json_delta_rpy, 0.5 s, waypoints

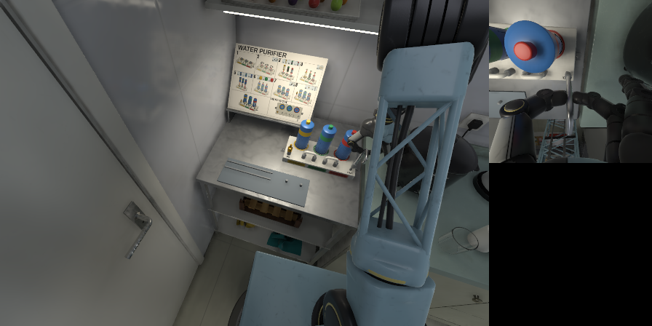R 689 -104 959, -4 -4 -100, -8 -100 4, 5, tips 0 -17 157, 30 95 176, 0 12 160, -30 103 173. Base. Camera 11 222 1673, 57 15 -81, 25 -97 0

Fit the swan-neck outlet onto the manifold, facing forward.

{"arm": {"position": {"x": 1.7, "y": 4.5, "z": -5.3}, "rotation": {"roll": -0.9, "pitch": 1.2, "yaw": 0.5}, "grip": 0.00, "thumb": {"thumb_x": 0.0, "thumb_y": 17.1, "thumb_z": -10.6}, "index": {"index_x": 0.0, "index_y": 0.1, "index_z": -0.1}, "middle": {"middle_x": 0.0, "middle_y": -27.6, "middle_z": -19.7}, "ring": {"ring_x": 0.0, "ring_y": 4.9, "ring_z": -3.3}}, "base": {"forward": -0.1, "left": 0.0, "turn_left": 0.0}}
